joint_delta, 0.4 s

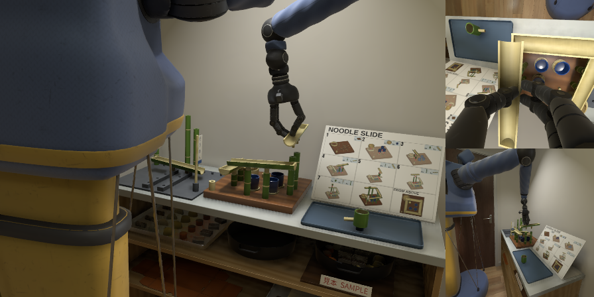R joints 111 52 -128 118 -76 -7 71, 657 -418 1062, 6 -22 -97, 15 97 -21, 0, tips 0 -12 176, 15 10 177, -15 10 178. Torso joints 869. Base. Camera -751 -499 1341, 94 22 -24, 23 -97 3

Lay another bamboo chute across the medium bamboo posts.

R488503490489507487513500t500513494i500491496m500489496 B500500500
